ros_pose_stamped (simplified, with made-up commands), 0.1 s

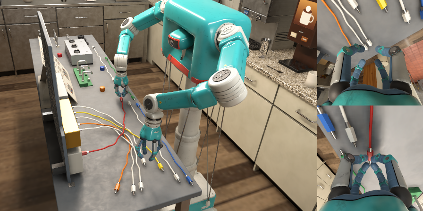R 313 -271 41, -1 -2 -100, 56 -83 1, 12, tips 0 -15 121, 11 0 120, 0 11 120, -11 0 120. L 400 359 131, 16 18 -97, -99 -2 -17, 37, tips 0 25 123, 25 0 123, 0 -25 123, -25 0 123. Base. Camera 744 1140 881, -37 -77 -52, -92 39 6
right_pose: {position: {x: 0.3129, y: -0.2712, z: 0.0411}, orientation: {x: 0.955, y: 0.295, z: -0.008, w: 0.008}}
right_gripper: {position: 0.0121}
right_thumb: {thumb_x: 0.0000, thumb_y: -0.0150, thumb_z: 0.1211}
right_index: {index_x: 0.0110, index_y: 0.0000, index_z: 0.1198}
right_middle: {middle_x: 0.0000, middle_y: 0.0105, middle_z: 0.1199}
right_ring: {ring_x: -0.0115, ring_y: 0.0000, ring_z: 0.1196}
left_pose: {position: {x: 0.4000, y: 0.3590, z: 0.1307}, orientation: {x: -0.713, y: 0.691, z: 0.005, w: 0.121}}
left_gripper: {position: 0.0372}
left_thumb: {thumb_x: 0.0000, thumb_y: 0.0251, thumb_z: 0.1231}
left_index: {index_x: 0.0254, index_y: 0.0000, index_z: 0.1233}
left_middle: {middle_x: 0.0000, middle_y: -0.0255, middle_z: 0.1231}
left_ring: {ring_x: -0.0254, ring_y: 0.0000, ring_z: 0.1232}
base: {forward: 0.0000, left: 0.0000, turn_left: 0.000}

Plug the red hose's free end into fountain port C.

right_pose: {position: {x: 0.3128, y: -0.2727, z: 0.0269}, orientation: {x: 0.954, y: 0.298, z: 0.001, w: -0.002}}
right_gripper: {position: 0.0251}
right_thumb: {thumb_x: 0.0000, thumb_y: -0.0192, thumb_z: 0.1236}
right_index: {index_x: 0.0196, index_y: 0.0000, index_z: 0.1235}
right_middle: {middle_x: 0.0000, middle_y: 0.0191, middle_z: 0.1236}
right_ring: {ring_x: -0.0194, ring_y: 0.0000, ring_z: 0.1233}
left_pose: {position: {x: 0.4002, y: 0.3592, z: 0.1305}, orientation: {x: -0.713, y: 0.691, z: 0.005, w: 0.121}}
left_gripper: {position: 0.0376}
left_thumb: {thumb_x: 0.0000, thumb_y: 0.0253, thumb_z: 0.1238}
left_index: {index_x: 0.0253, index_y: 0.0000, index_z: 0.1234}
left_middle: {middle_x: 0.0000, middle_y: -0.0253, middle_z: 0.1239}
left_ring: {ring_x: -0.0260, ring_y: 0.0000, ring_z: 0.1237}
base: {forward: 0.0001, left: 0.0000, turn_left: 0.000}
